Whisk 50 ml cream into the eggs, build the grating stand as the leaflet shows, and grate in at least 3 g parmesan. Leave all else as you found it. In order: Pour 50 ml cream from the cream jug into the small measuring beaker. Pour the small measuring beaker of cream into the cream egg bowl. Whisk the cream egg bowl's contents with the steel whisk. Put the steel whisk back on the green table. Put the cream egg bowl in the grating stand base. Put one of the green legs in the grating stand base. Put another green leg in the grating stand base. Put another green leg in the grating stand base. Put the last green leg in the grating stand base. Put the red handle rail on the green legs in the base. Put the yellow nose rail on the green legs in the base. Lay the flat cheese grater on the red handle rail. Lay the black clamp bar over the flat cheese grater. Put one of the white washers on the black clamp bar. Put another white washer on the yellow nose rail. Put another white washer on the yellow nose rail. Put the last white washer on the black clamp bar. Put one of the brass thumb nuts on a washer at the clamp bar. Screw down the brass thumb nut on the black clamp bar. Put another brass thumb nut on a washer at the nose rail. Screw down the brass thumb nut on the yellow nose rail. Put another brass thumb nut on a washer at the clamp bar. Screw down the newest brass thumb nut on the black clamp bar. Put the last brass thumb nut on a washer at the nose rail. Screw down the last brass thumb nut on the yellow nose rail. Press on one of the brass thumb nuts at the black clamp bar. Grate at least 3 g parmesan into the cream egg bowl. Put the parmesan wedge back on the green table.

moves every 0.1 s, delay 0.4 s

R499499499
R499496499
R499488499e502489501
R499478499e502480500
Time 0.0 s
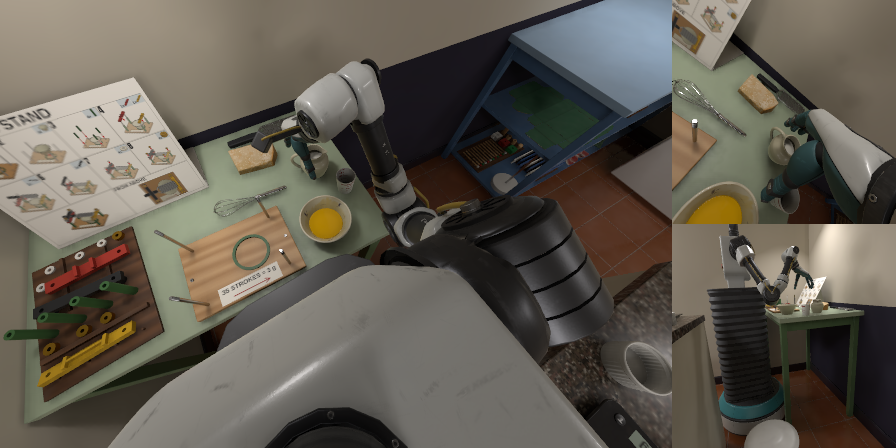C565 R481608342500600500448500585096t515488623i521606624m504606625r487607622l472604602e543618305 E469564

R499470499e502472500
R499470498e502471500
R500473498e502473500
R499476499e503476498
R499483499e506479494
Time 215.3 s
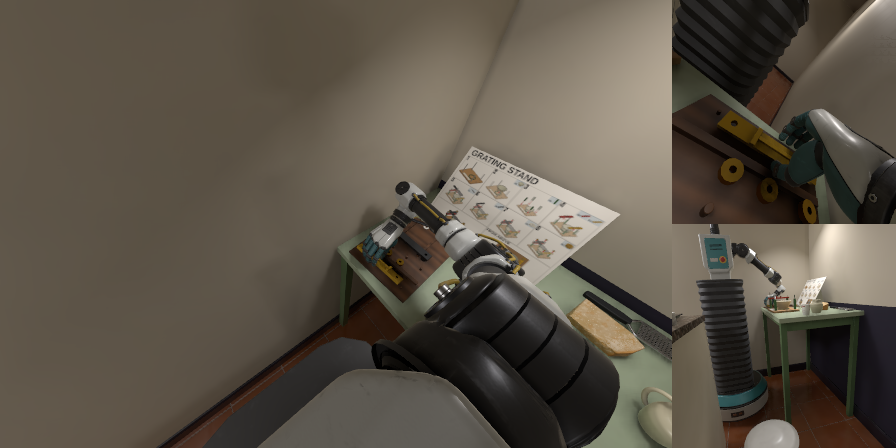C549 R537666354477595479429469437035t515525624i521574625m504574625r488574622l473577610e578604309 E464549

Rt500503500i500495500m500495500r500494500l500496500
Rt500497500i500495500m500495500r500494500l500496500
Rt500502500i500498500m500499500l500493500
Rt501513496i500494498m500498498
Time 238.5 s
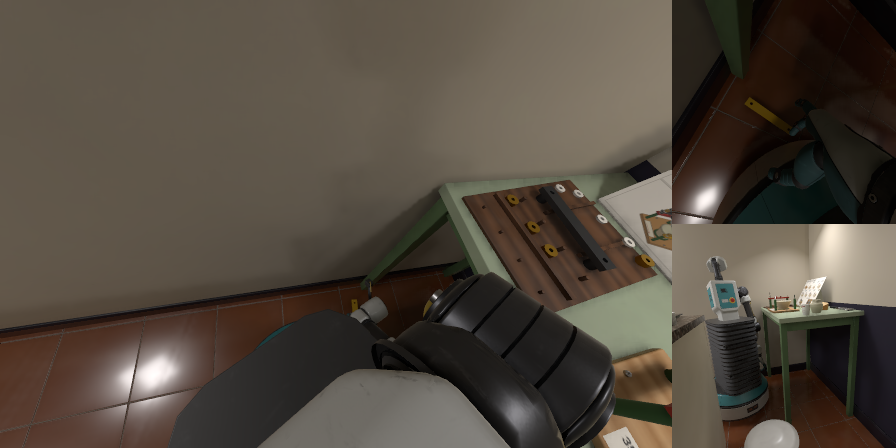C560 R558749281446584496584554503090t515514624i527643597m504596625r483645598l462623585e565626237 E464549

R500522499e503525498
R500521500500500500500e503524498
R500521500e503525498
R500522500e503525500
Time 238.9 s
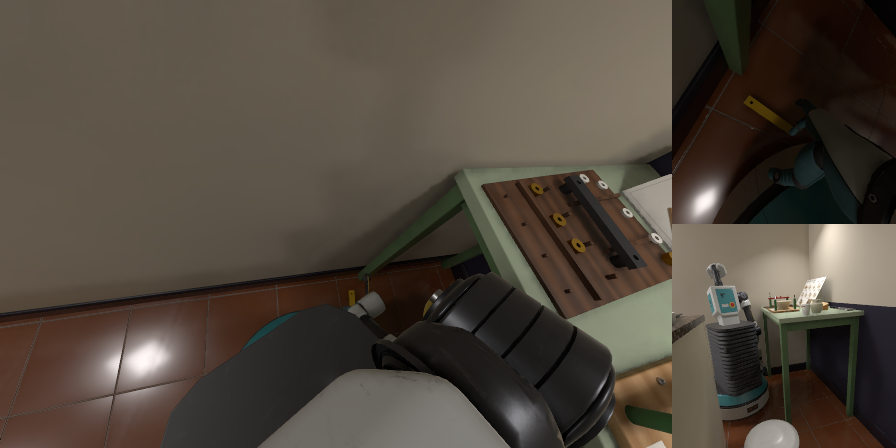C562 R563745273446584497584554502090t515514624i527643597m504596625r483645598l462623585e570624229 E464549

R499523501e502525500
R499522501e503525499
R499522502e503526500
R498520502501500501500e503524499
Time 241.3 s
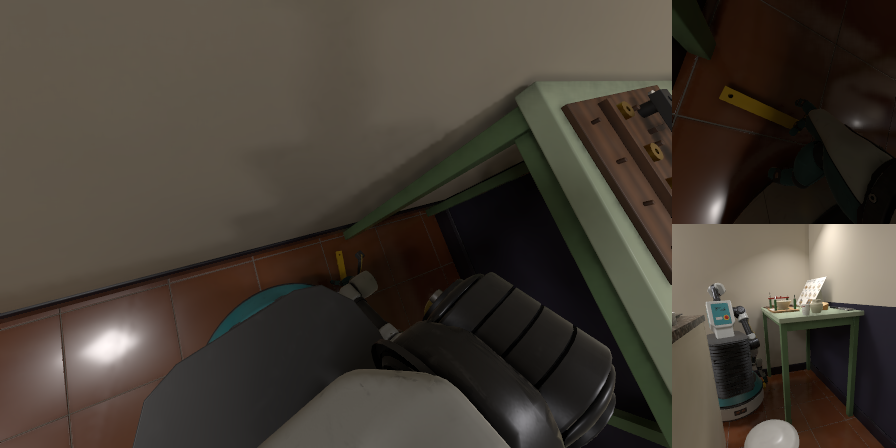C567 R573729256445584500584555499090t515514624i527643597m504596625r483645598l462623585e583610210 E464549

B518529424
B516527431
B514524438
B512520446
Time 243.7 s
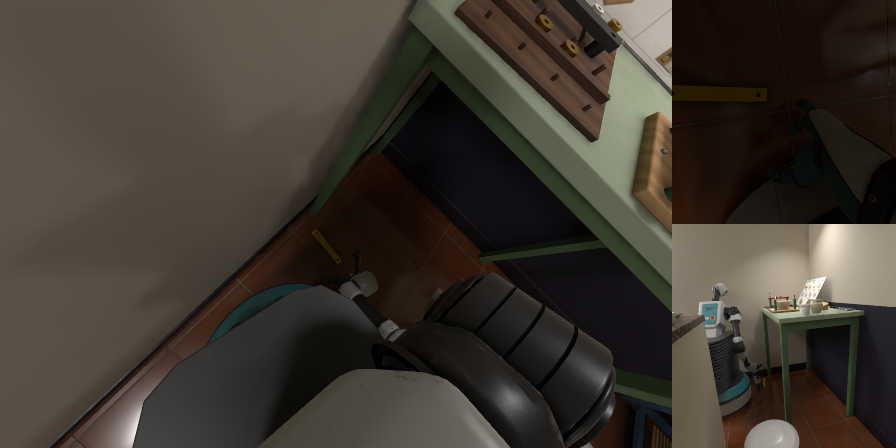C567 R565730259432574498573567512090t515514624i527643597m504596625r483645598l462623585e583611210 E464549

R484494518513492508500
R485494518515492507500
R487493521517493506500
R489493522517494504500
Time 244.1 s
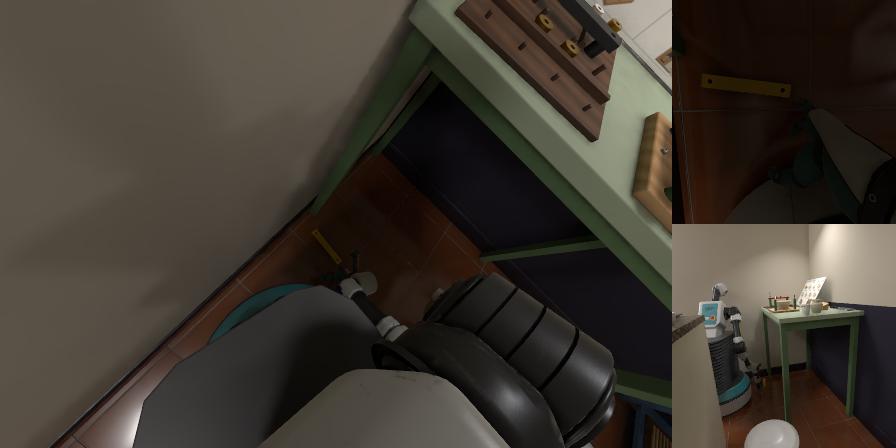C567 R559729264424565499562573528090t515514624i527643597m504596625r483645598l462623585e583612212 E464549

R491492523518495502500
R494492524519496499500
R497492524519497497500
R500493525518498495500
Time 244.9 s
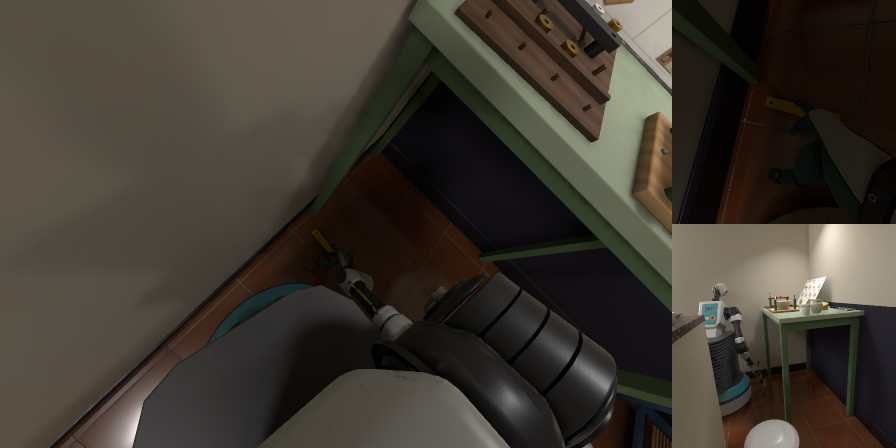C567 R552724282420558515552555566090t515514624i527643597m504596625r483645598l462624585e582613218 E464549

R513499518510503484500
R514500516507504483500
R515501513505504482500
R516502510502504482500
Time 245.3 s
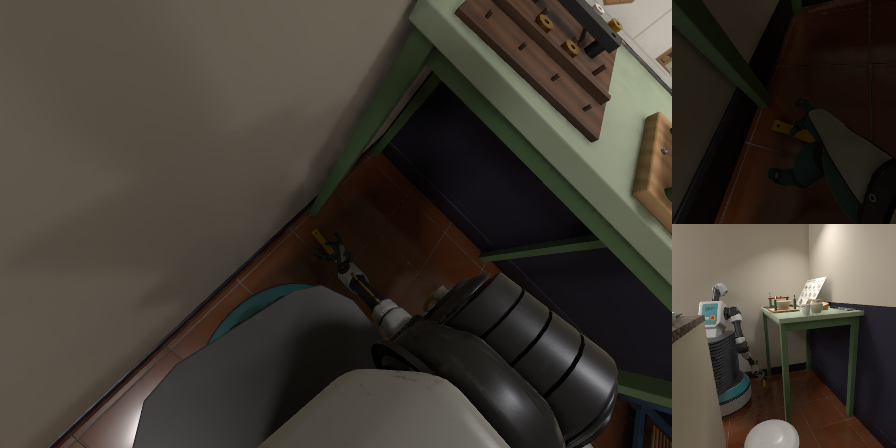C567 R555723291430565528559533574090t515514624i527643597m504596625r483645597l462624585e582614221 E464549

R516503507499504482500
R516504504497504482500
R515505500495503483500
R514506498493503484500
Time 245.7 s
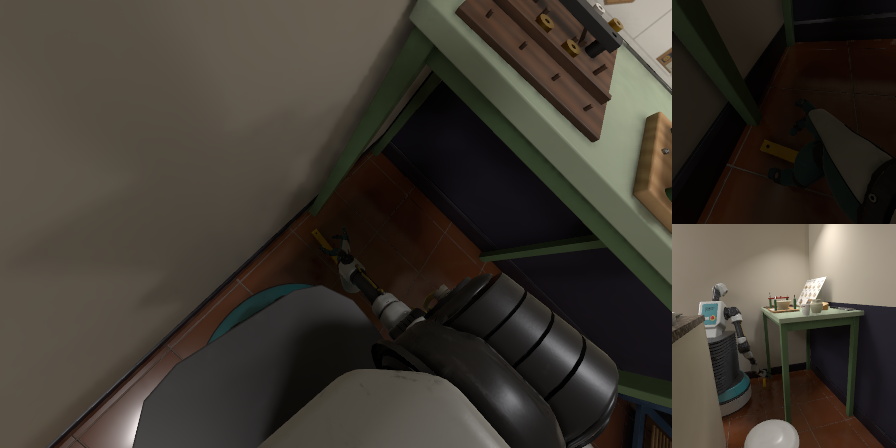C567 R560724296445575536568515572090t515514624i527643597m504596625r483645597l462624585e582615223 E464549

R513505496491502485500
R510505494489502487500
R509505491488501488500
R507504491488501490500
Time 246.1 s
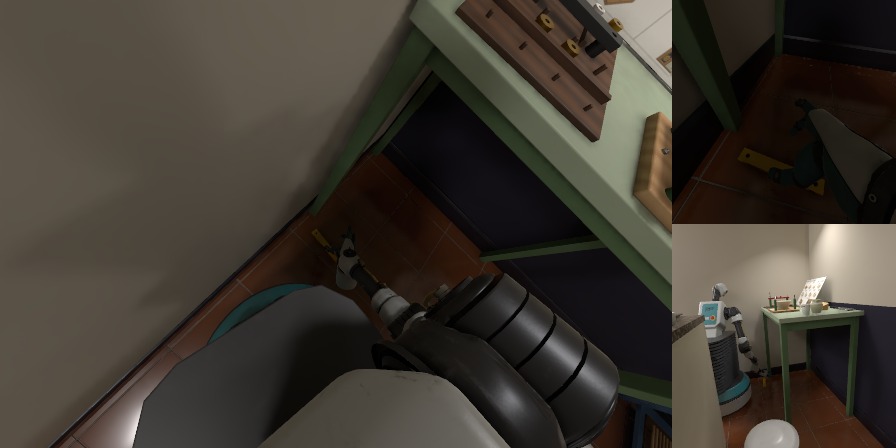C567 R568727297467588533573501568090t515514624i527643597m504596625r483645597l462624585e582615227 E464549

R505504491488500491500
R504503491489500492500
R503503490489499493500
R502501490490499495500
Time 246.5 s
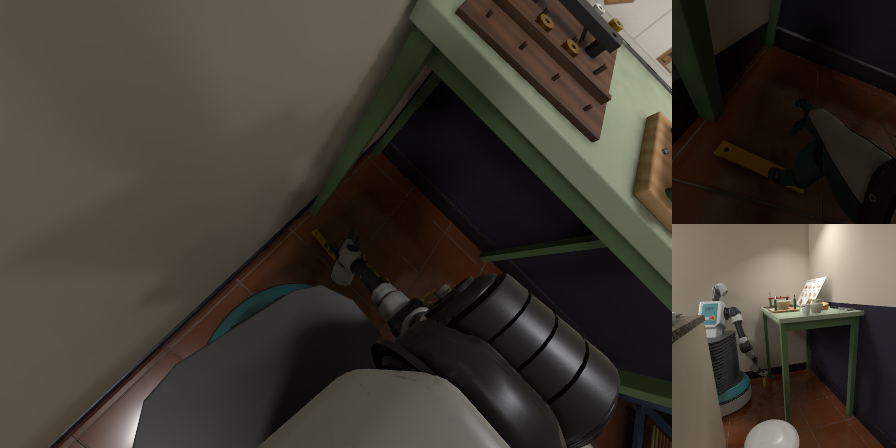C567 R572730293483596520575500566090t515514624i527643597m504596625r483645598l462624585e582616229 E464549

R501501491491499496500
R500500493492500497500
R500500494493500498500
R499499496495499499500
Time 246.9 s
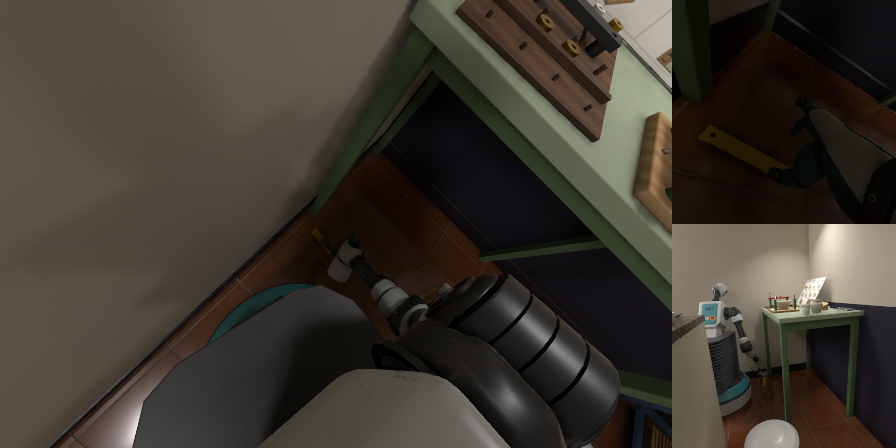C567 R574732290491599508575502567090t515514624i527643597m504596625r483645598l462624585e582616230 E464549

R500499497497499499500
hold
hold
hold
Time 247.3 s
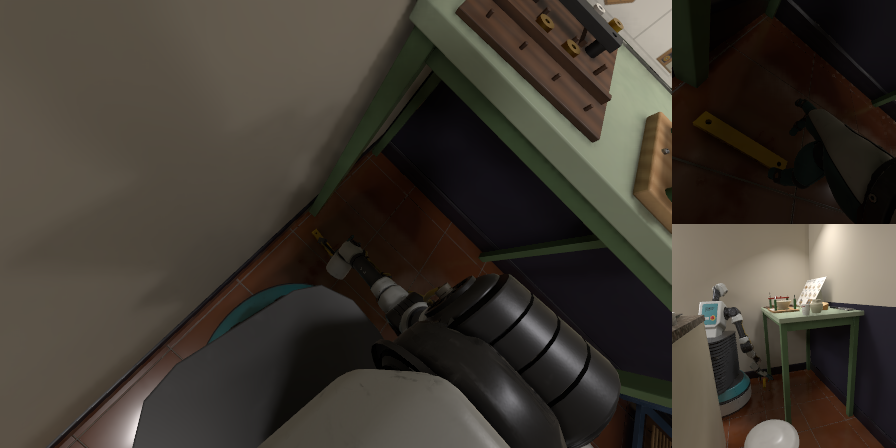C567 R574733287494600497574506567090t515514624i527643597m504596625r483645598l462624585e582616232 E464549

R500504498t500503500i496468523m500489500r505455524l507484515
R501509497501501499500i494443528m500488500r505450524l510472522
R502513497502502498500i495448522m500488500
R503513498i498468507m500489500r501481503
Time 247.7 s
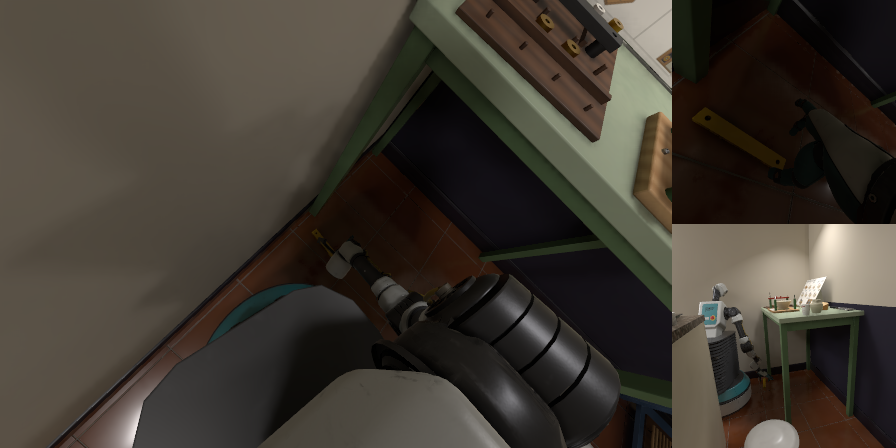C567 R574733286495600496574507567090t515514624i527643597m504596625r483645598l462624585e582616232 E464549

R502513498502501498500i499482501m500495500r500487500l502494503
R501513498t500497500i500493501m500495500r500488500l501492503
R500513498i500495500r500488500l501491502
R501512500t500499500i500497500r500495500l500490502
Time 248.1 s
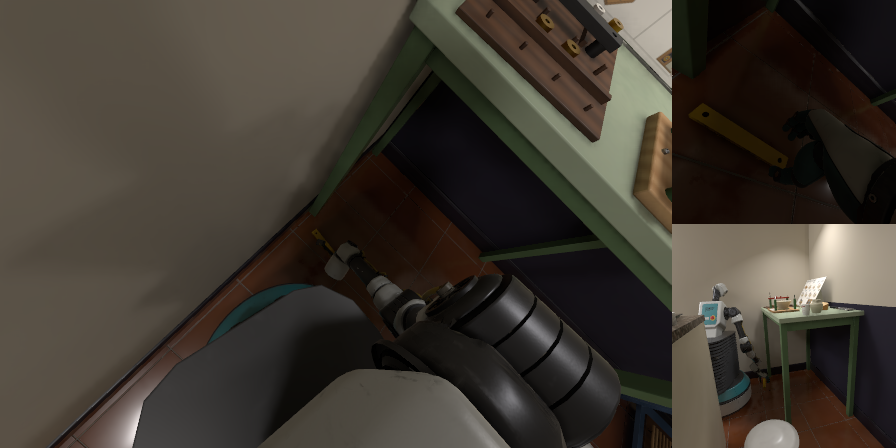C567 R574737286496600497575505566054t515518624i521590624m504584625r488596621l471598606e579617233 E464549

R500511499500500499500t500499500i500499500r500494500l500490500
R500509500t501510499i500495500m500497500
R500508500t500504500i500498500m500499500
R500507500t501514498i500492499m500496499
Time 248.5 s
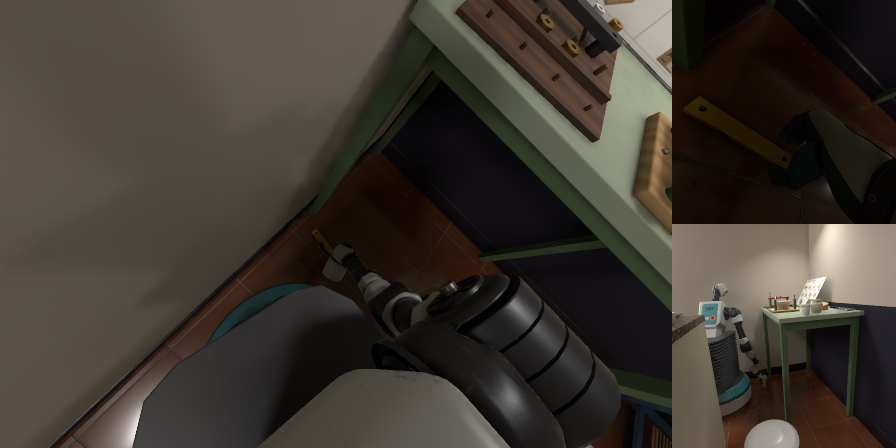C567 R575743285498600498575503566047t515515624i521578625m504577625r488580622l473586609e571620239 E464549

Rt499496500i500502500m500501500
hold
hold
R500498500t500497501
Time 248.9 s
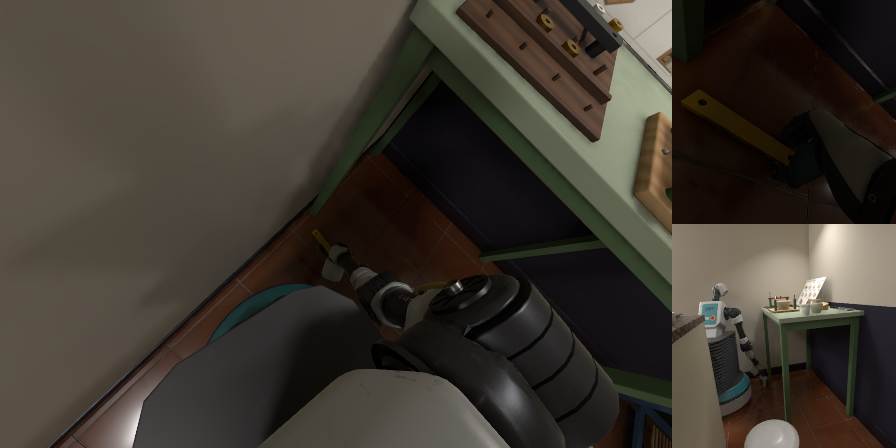C567 R575747285498600498575503566037t516522624i521573625m504575625r488577622l473579609e564621246 E464549

hold
hold
hold
hold
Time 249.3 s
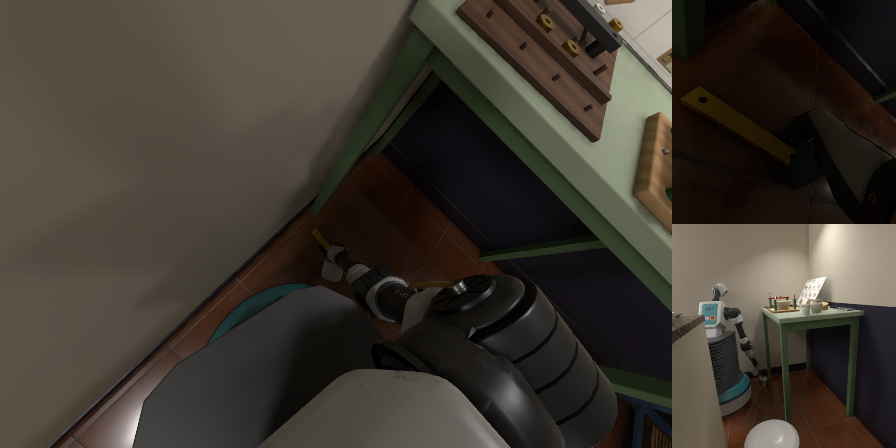C567 R575748285498600498575502566044t515518624i521576625m504576625r488577622l473579609e563621248 E464549

hold
R500497500
hold
hold
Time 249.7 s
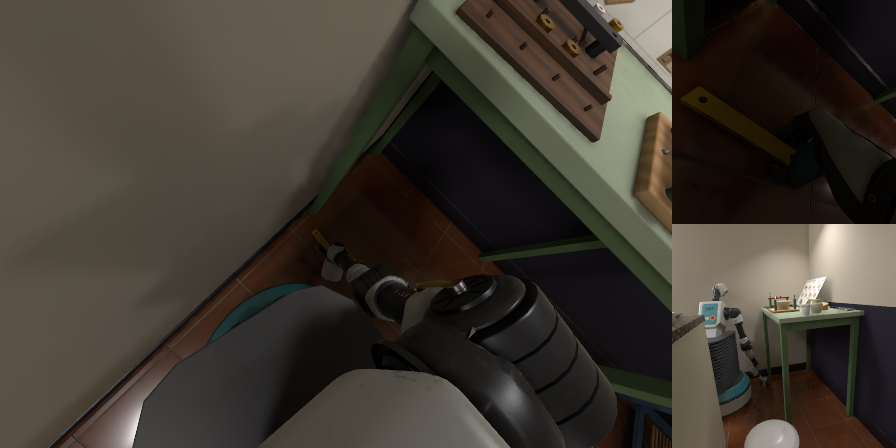C567 R575748285498600498575502566044t515518625i521576625m504576625r488577622l473579609e563621248 E464549

hold
hold
Rt500505500i500496500m500495500r500495500l500495500
hold
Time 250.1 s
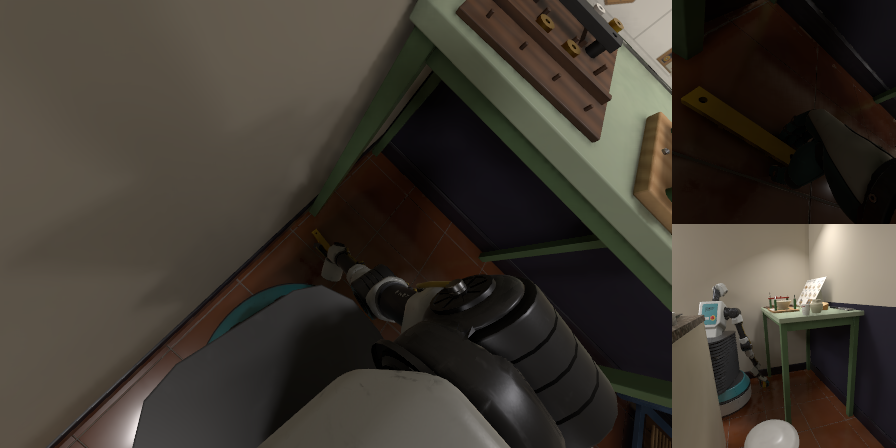C567 R575747285498600498575502566044t515518625i521576625m504576625r488577622l473579609e563621248 E464549

Rt500505500i500496500m500495500r500495500l500494500
Rt500505500i500496500m500495500r500495500l500495500
Rt500504500i500496500m500495500r500495500l500495500
Rt500504500i500496500m500495500r500495500l500495500
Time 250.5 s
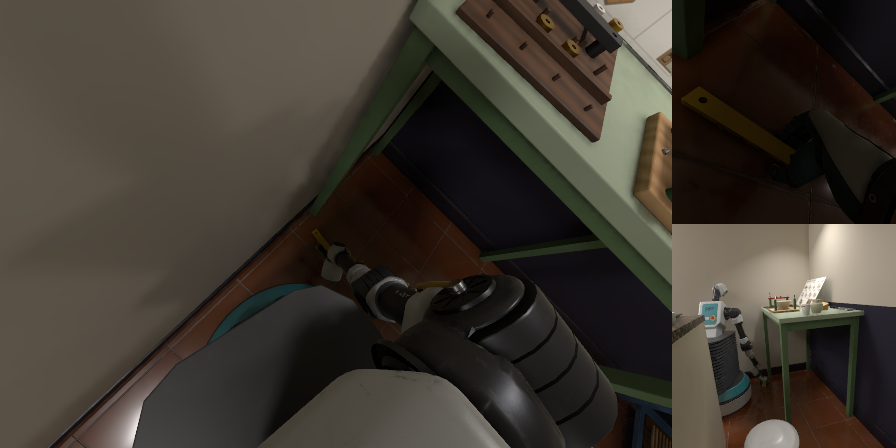C567 R575747285498600498575502566037t515521625i521574625m504573625r488573622l473575609e563621248 E464549

Rt500505500i500496500m500495500r500495500l500495500
Rt500501500i500496500m501500500r500495500l500495500
Ri500496501r500495500l500495500
Rt500503499i500501500m500499499r500499500
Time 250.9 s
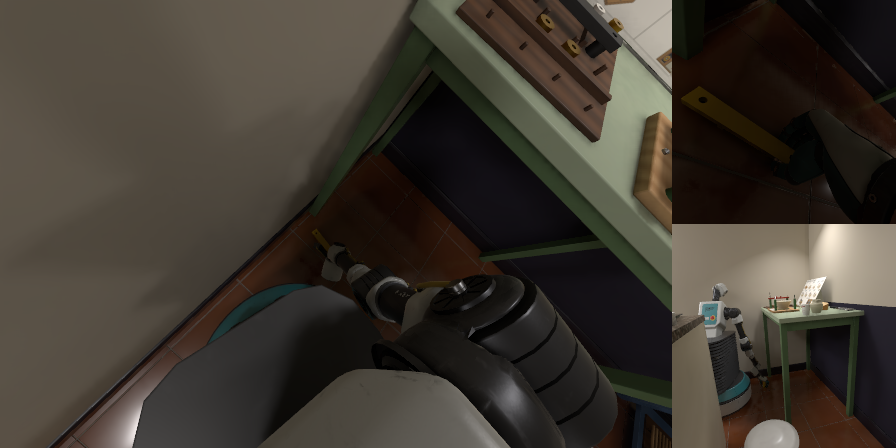C567 R575747285498600498575502566028t515525625i521569625m504567625r488568622l472569609e563621248 E464549

Rt501517496i500495499m500495499r500498499
Rt502529491i499489496m500492498r500497499
Rt503535486i499483494m500490497r500495498
Ri499482494m500490496
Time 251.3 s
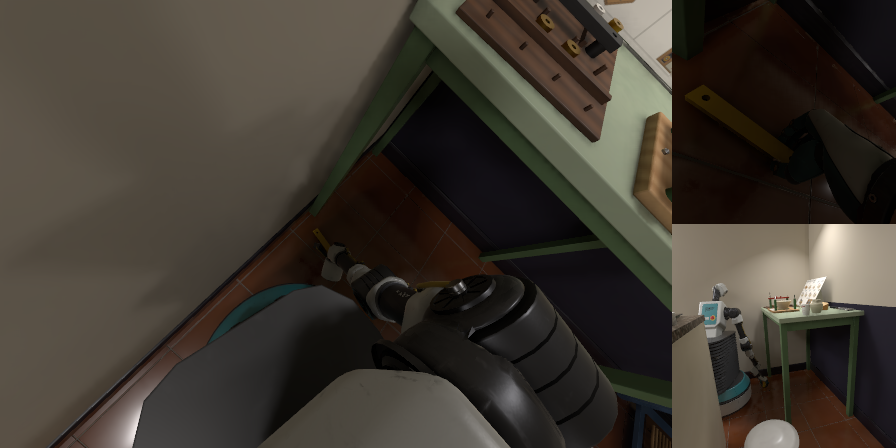C567 R575747285498600498575502566026t515525625i521566626m504566625r488564622l472563609e563621248 E464549

Rt502533486i500481493m500488496l500499500
hold
Rt501532486r501496499
Rm501489496
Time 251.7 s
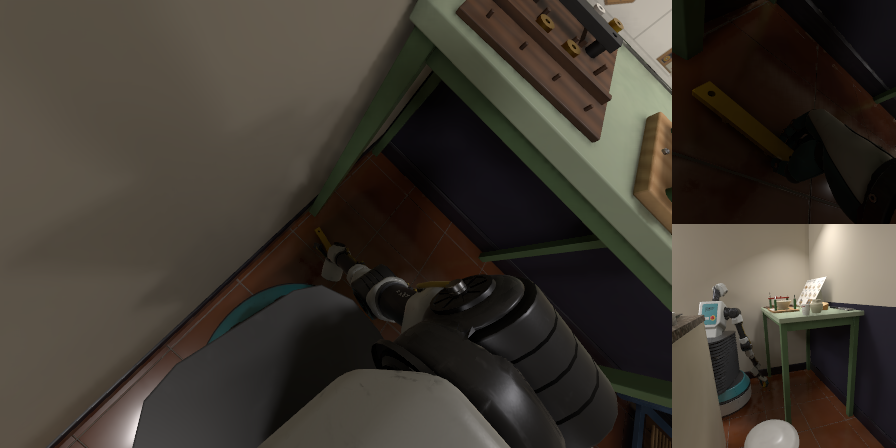C567 R575747285498600498575502566022t517529624i520567625m504565625r487564622l472563609e563621247 E464549

hold
R500497500
R501493501
R501488501
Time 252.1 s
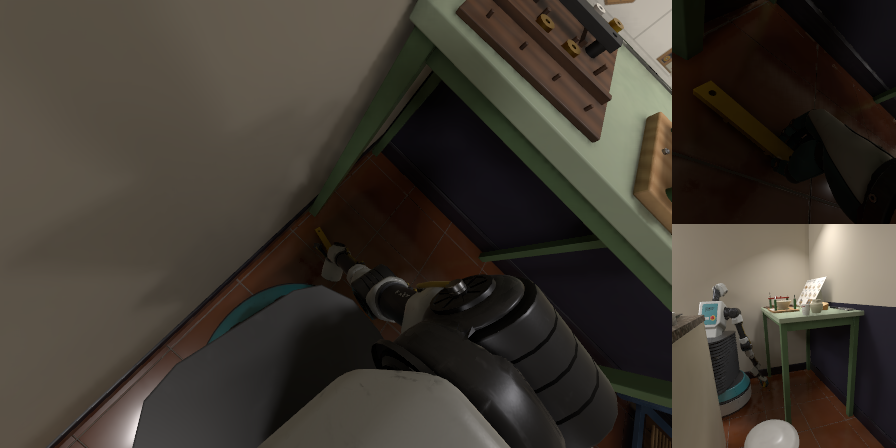C567 R575747285498600498575502566022t517529624i521567625m503565625r487563622l472562609e563621247 E464549

R502481501
R500476501t500532487
R501470501
R501466501
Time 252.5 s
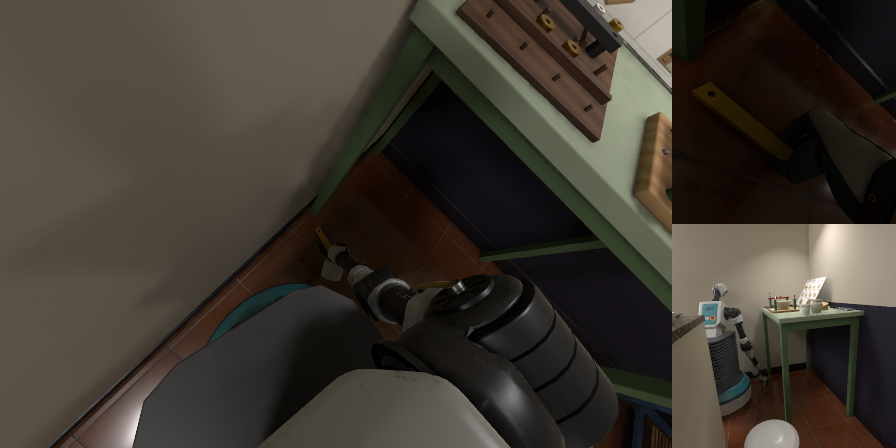C567 R575746285499600498575502566022t517529624i521567625m504565625r488564622l472562609e564621246 E464549

R502464501
R501465502
R500476501
hold
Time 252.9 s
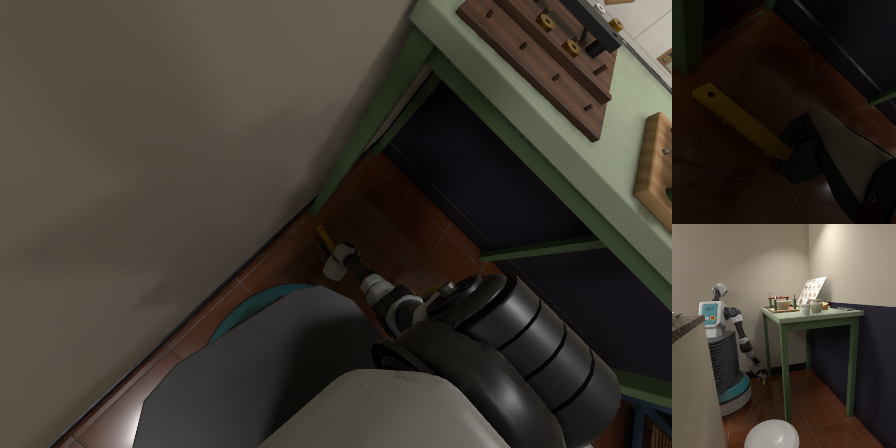C567 R575738285499600498575502566022t517529624i521567625m504565625r488564622l472562609e575619236 E464549

hold
Rt499532486m501488495
hold
hold
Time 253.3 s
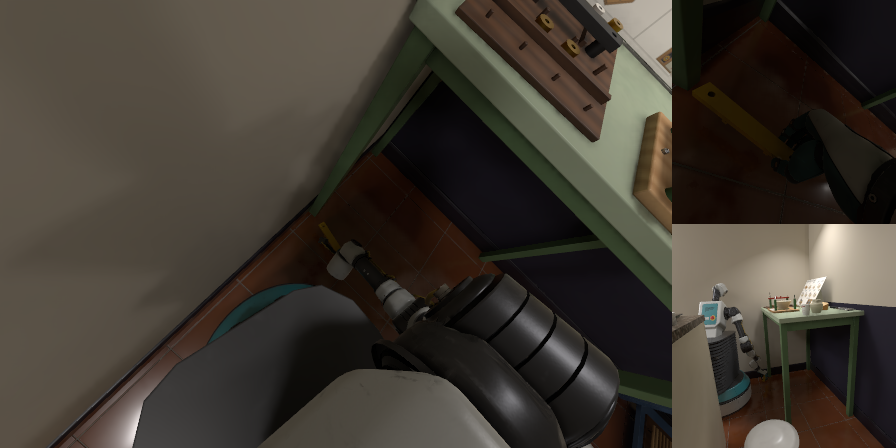C567 R576727286499600498575503566022t516529624i521567625m504565625r488564622l472562609e585614229 E464549

hold
hold
R500499501
hold
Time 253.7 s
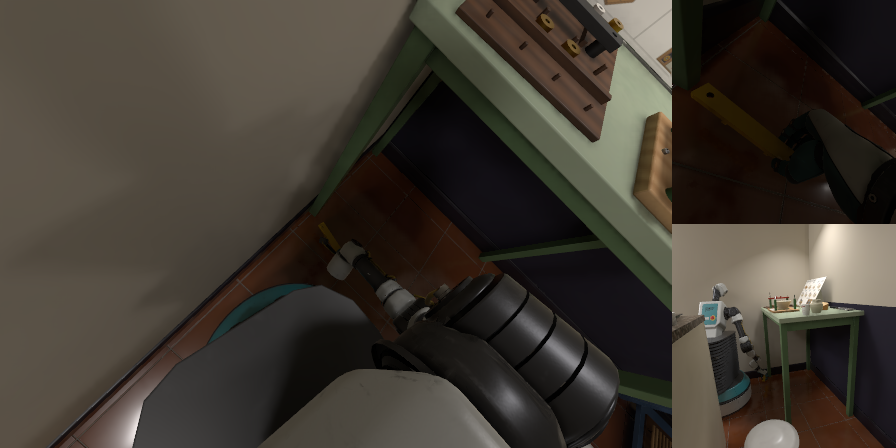C567 R576727286499600498575503566022t516529624i521566625m504565625r488564622l472562609e585614229 E464549

hold
R500498499
hold
B500500499
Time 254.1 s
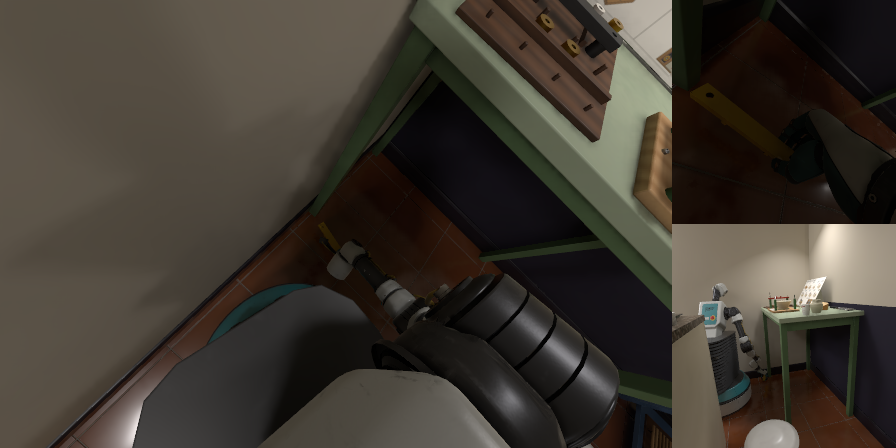C567 R576728286498600498575503566022t516529624i521566625m504565625r488564622l472562609e585614229 E464549

B500500494
R500498500 B500500487
B500500478
B500500471
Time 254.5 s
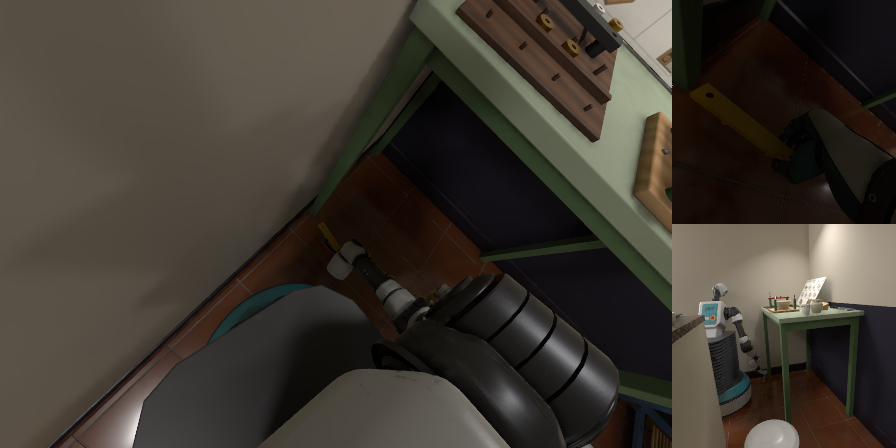C567 R576728286499600498575502566022t516529624i521566625m504565625r488564622l472562609e585614229 E464549

B501500464
Rt499532487i499482494 B501500457
B500500450
B500500444
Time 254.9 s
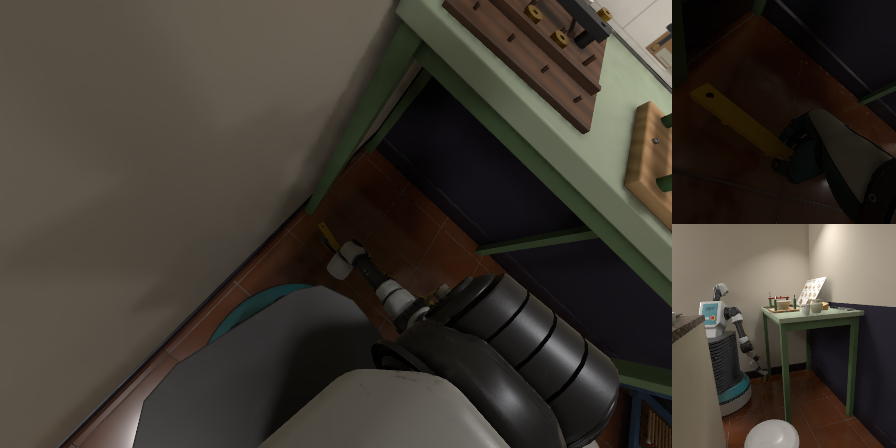C567 R576728286499600498575503566022t516529624i521566625m504565625r488564622l472562609e585614229 E464549

B500499439
B501499433
B501499428
B501500423
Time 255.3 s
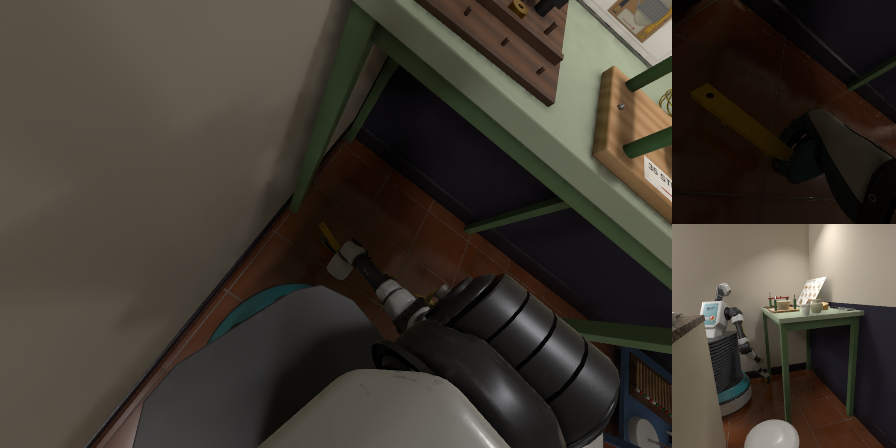C567 R576727286499600498575503566022t516529624i521566625m504565625r488564622l472562609e584614230 E464549

B500500420
B500500417
B501499414
B501499413
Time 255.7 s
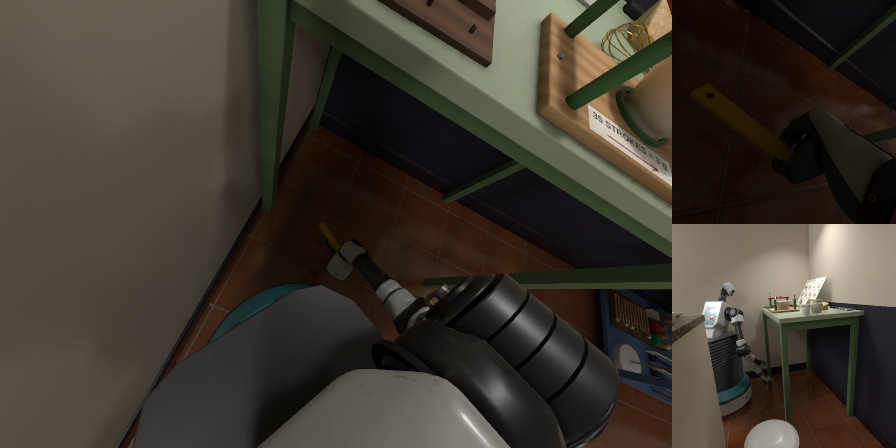C567 R576728286498600498575503566022t516529624i521566625m504565625r488564622l472562609e585614229 E464549

B501499410
B500500410
B500500410
R500498500501500500500 B500500411
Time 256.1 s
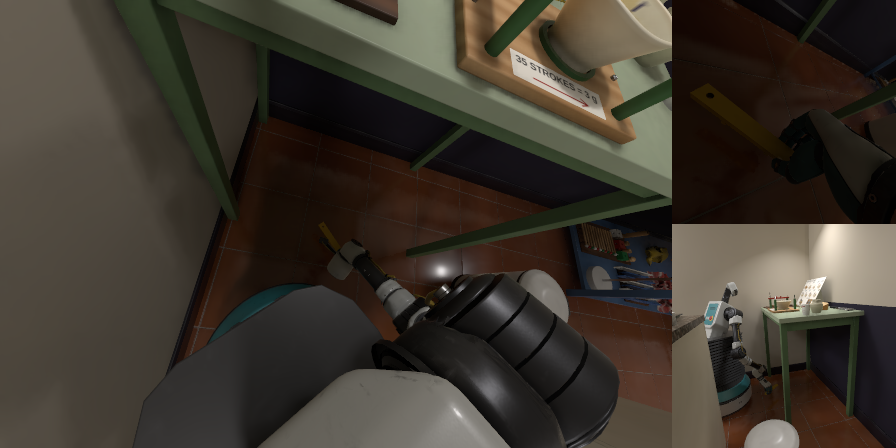C567 R576727286498600498575503566022t516529624i521566625m504565625r488564622l472562609e585614229 E464549

B501499413
B501499414
B501500418
B501500420
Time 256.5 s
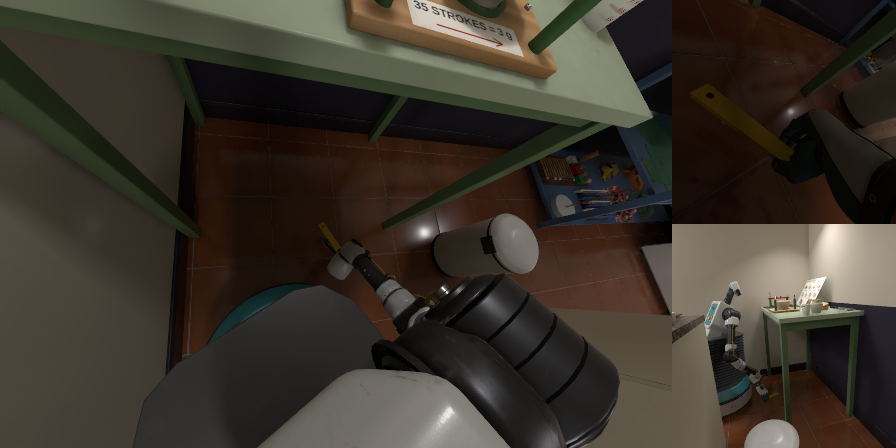C567 R576727286498600498575502566022t516529624i521566625m504565625r488564622l472562609e585614229 E464549

B501500424
B500499430
Rt498532487 B500499434
B500500440
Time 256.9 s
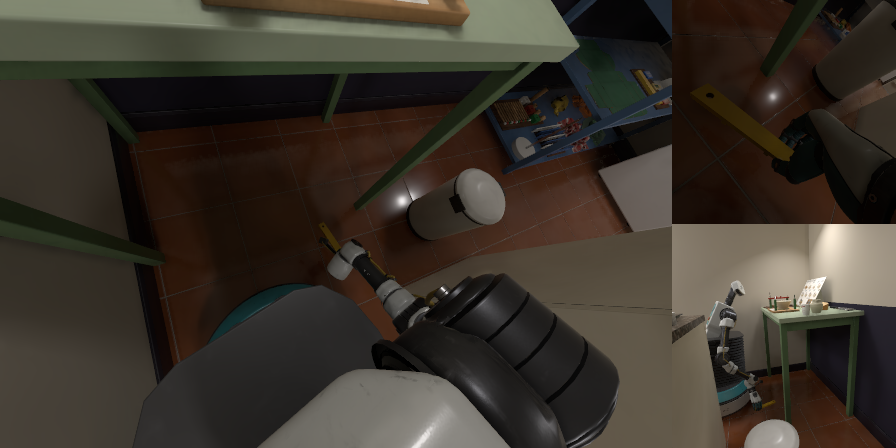C567 R576728286498600498575502566022t516529624i521566625m504565625r488564622l472562609e584614230 E464549

B501500446
B500500452
B500500459
B500500466
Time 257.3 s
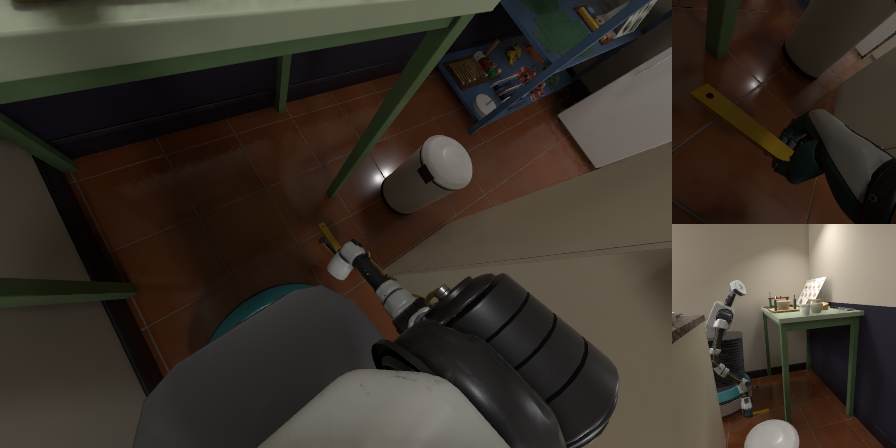C567 R576728286498600498575502566022t515529624i521566625m504565625r488564622l472562609e585614229 E464549

B501500473
B501500480
B500500488
hold
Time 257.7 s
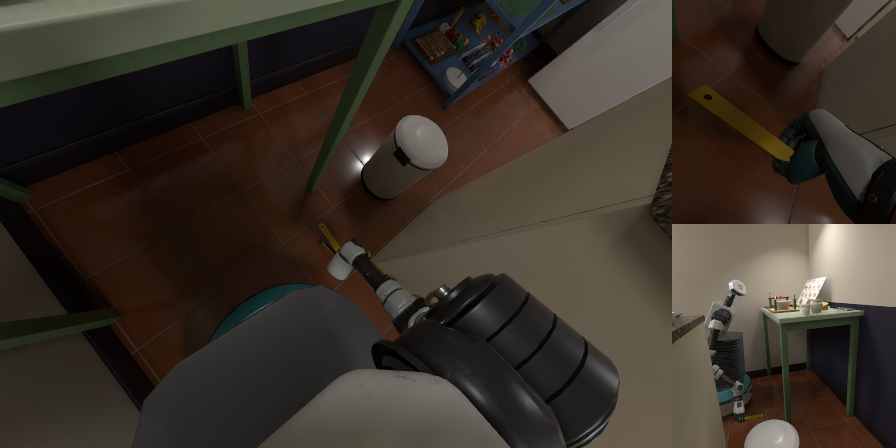C567 R576728286498600498575502566022t514528624i521566625m504565625r488564622l472562609e585614229 E464549

hold
hold
hold
E506489
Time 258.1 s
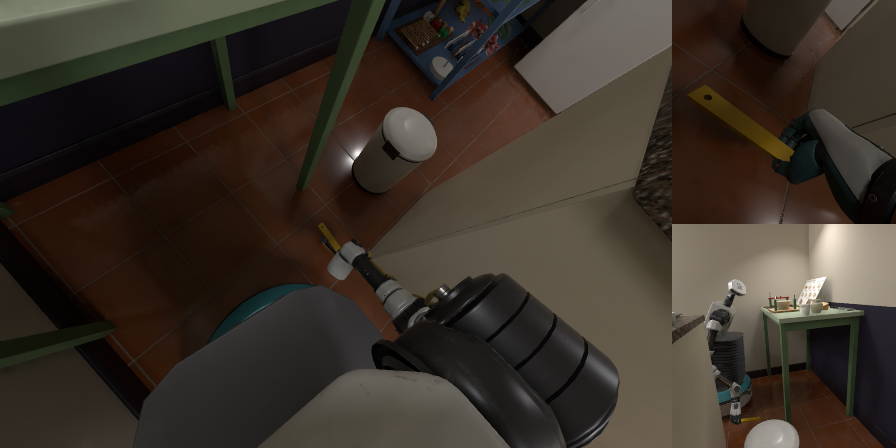C567 R576728286498600498575502566022t514528624i521566625m504565625r488564622l472562609e585614229 E464549

E521464
E541432
E557405
E562395
